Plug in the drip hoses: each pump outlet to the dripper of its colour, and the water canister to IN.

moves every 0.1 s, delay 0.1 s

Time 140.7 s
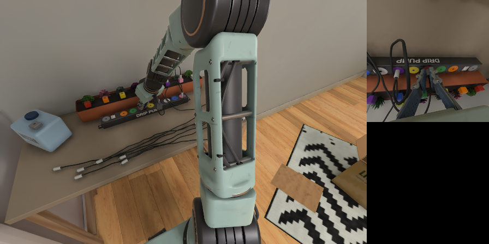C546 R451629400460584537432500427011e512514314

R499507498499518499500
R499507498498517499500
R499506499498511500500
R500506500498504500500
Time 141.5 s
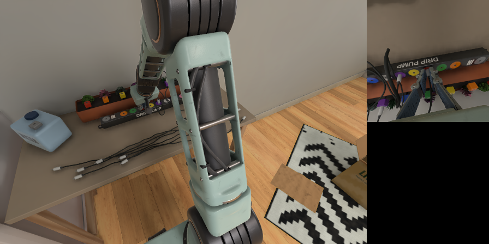C546 R451629400471584545416500446011e500513308

hold
hold
hold
hold
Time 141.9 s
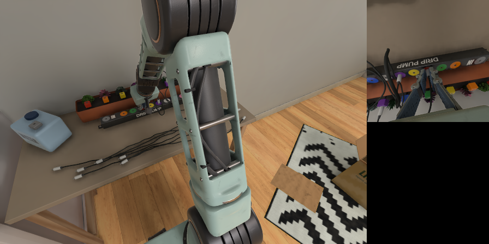C546 R451629400471584545416500446011e500513308

hold
R500502500
R500499500499500500500
R499498500500500500500
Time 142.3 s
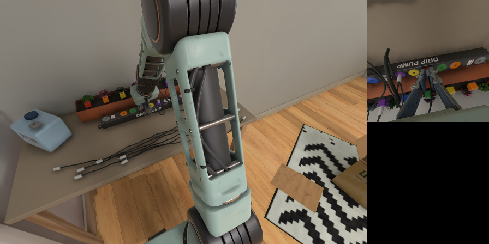C546 R451629399471585545416500446011e500512307

hold
hold
R500498500500500500513
hold
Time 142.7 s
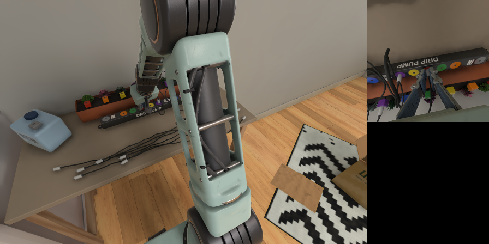C546 R451629399472585545416500446011e500512307

hold
hold
R501499499
R504489494
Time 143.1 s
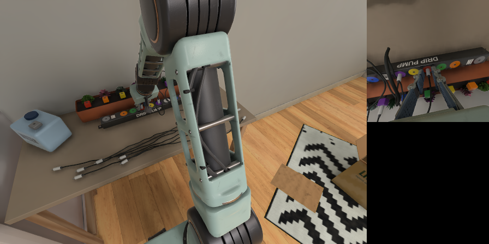C546 R451628399472585545416500446024e500512306

R508478489500498498500
R511471487500494493500
R515470488499490487500
R519471492498489485500
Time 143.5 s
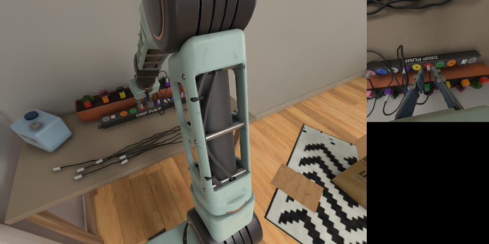C546 R455618395475587543420506441024e502509299

R524473496498489485500
R529477502498489484500
R531481506498489484500
R532486510498489484500
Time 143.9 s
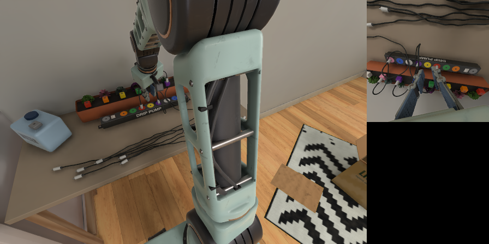C546 R466607394489592537434521428024e504506293

R533489513499489484500
R533492515499489485500
R532494516498488485500
R531495516498489485500
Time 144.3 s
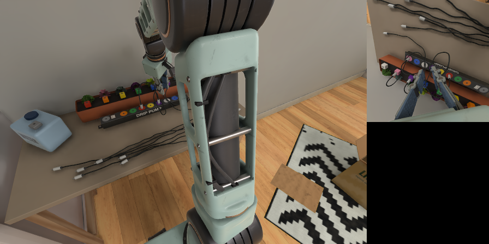C546 R480602399503594534455532417024e505507296

R531496516499489484500
R531497517499489485500
R532498518499489485500
R533498518499488484500
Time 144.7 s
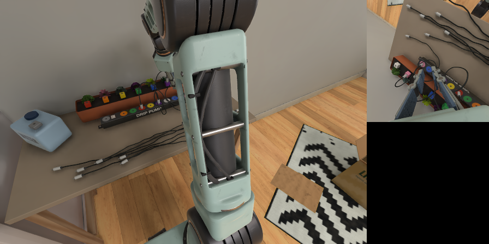C546 R494601407519592533478537410024e504509301

R532499517499488484500
R531500518499489485500
R531501518499489485500
R530501518499489485500
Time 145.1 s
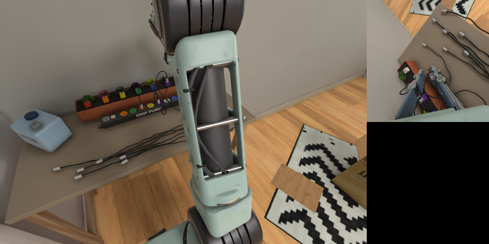C546 R508601415533587536504537407024e503512306

R531501518499489485500
R531503518499488485500
R531504517499488485500
R531504518499489485500
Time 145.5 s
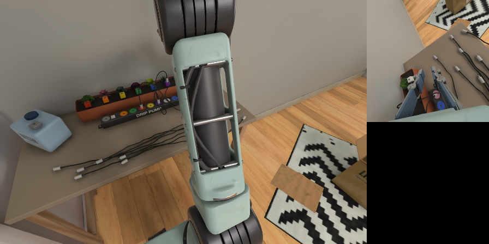C546 R522601422545579541528531409024e502514311

R531505518499489485500
R530507518499488485500
R531509517499488484500
R530513517499488485500
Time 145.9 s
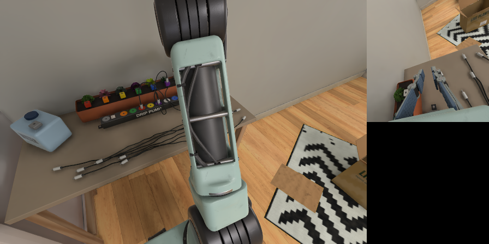C546 R536604430554569548550520416024e502517316

R527517515499489485500e488513514
R521525510499489485500e479516514
R511534503499489486508
R497540492500492491500
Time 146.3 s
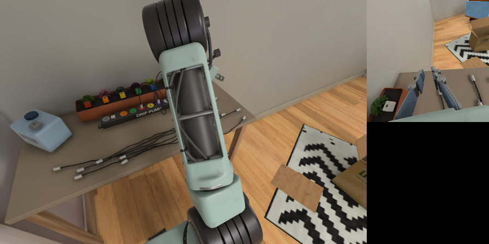C546 R547613436559557557567504426024e497523323

R486542483500496496500
R482536481
R485527484
R492515491
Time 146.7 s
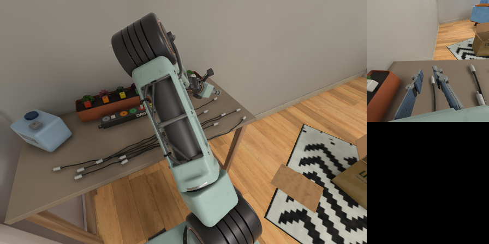C546 R541630429560553560571500430032e481533325

hold
hold
hold
R502506500499503500492
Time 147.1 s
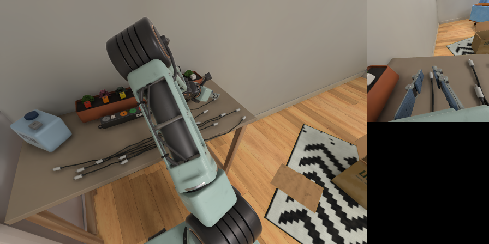C546 R541632428560553560571500429032e480533325

R504512500499506500500
R504514500500505500500
R502513499
R500509500
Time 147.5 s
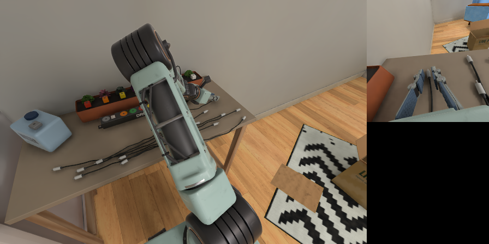C546 R542637428564553556566500425024e480536328

R499506500
hold
hold
R500501500500500500476
